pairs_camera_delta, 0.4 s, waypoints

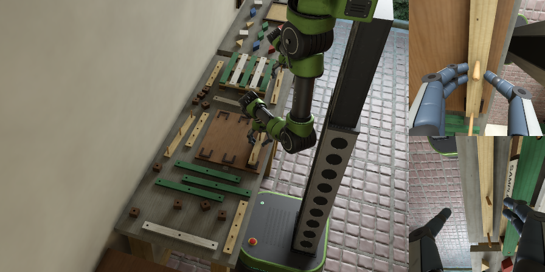R 422 -314 2178, 0 71 70, -96 -19 19, 94, tips 0 -56 146, 12 55 146, -12 55 146. L 248 32 1882, -4 71 71, 95 26 -20, 25, tips 0 21 143, 12 -22 146, -12 -22 146. Base. Camera 2231, 0 -71 -70

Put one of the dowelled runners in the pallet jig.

R: position x=+0 y=+0 z=+0 grip=+1 thumb thumb_x=+0 thumb_y=+0 thumb_z=+0 index index_x=+0 index_y=+0 index_z=+1 middle middle_x=+0 middle_y=+0 middle_z=+1 | L: position x=+1 y=+6 z=+8 rotation rx=-0.5 ry=-0.6 rz=+0.1 grip=-15 thumb thumb_x=+0 thumb_y=-28 thumb_z=-13 index index_x=+0 index_y=+26 index_z=-10 middle middle_x=+0 middle_y=+26 middle_z=-11 | base forward=+0 left=+0 turn_left=+0.0
